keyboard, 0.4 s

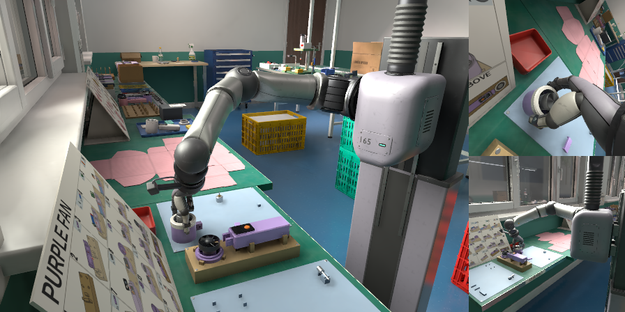R -116 413 659, 7 98 -16, -37 18 91, 57, tips 12 8 104, 21 78 105, 5 78 105, -9 36 47. Base. Camera 448, 0 35 94, 100 -1 0

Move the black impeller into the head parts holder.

> d21 r49 s31 i3 j1 z15 thumb 0 -10 0 index -1 1 0 middle 1 2 0 ring 0 0 3
